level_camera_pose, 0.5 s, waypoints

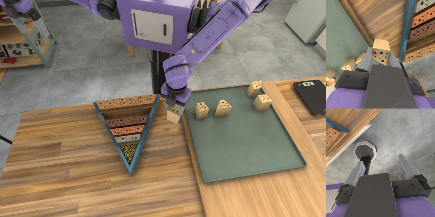R -523 435 673, 0 100 0, -95 0 30, 94. L 43 590 398, 1 100 0, -87 1 50, 45. Base. Camera 787, 0 83 56, 100 0 0
R369609418500600500405500530094 L511647349501600500413501550045 B500500500

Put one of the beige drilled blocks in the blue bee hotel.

L484649364500600500476500597035
